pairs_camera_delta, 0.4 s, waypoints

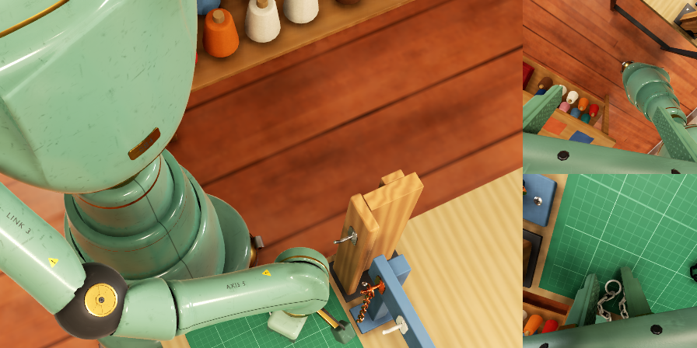R 55 226 1304, 1 39 92, -47 82 -34, 28. L 224 -311 1097, 1 40 92, -69 67 -28, 110. Base. Camera 1306, -1 -40 -92

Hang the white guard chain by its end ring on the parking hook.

R: position x=-10 y=-2 z=+8 rotation rx=-0.6 ry=-0.3 rz=+0.0 | L: position x=+0 y=+0 z=+0 | base forward=+0 left=+0 turn_left=+0.0
